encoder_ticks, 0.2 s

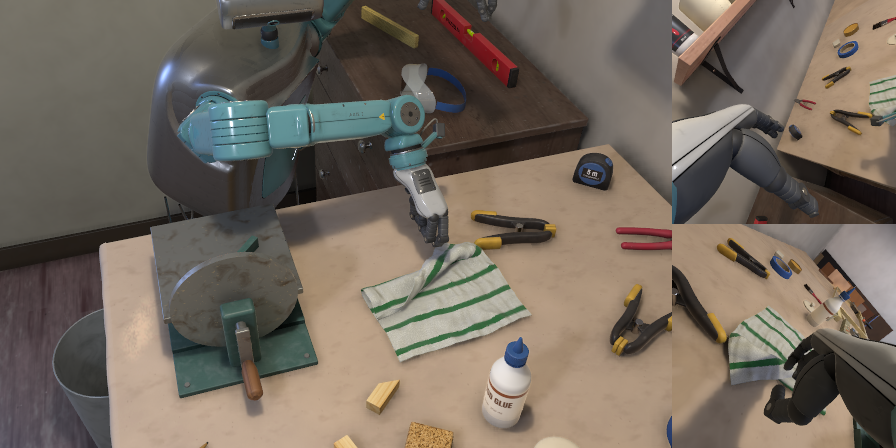R joints -27 140 51 106 85 -83 102, 589 -285 54, -1 0 -100, 70 -71 0, 15, tips 17 25 106, 17 68 108, 7 43 74. L joints 159 -5 -82 40 94 -105 47, 533 -5 354, 0 0 -100, -100 0 0, 96, tips 15 12 123, 21 -106 124, 4 -106 125. Torso joints 137. Camera 784 -1176 902, -28 68 -67, 93 38 -1
1745,3641,2630,3250,3012,1103,3208,15,17,25,106,17,68,108,7,43,74,3853,1991,1113,2507,3122,854,2581,96,15,12,123,21,-106,124,4,-106,125,137

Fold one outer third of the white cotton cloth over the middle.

1698,3661,2691,3252,2987,1062,3245,16,17,26,107,17,68,108,7,43,75,3854,1992,1113,2508,3122,854,2582,96,15,12,123,21,-106,124,4,-106,125,137
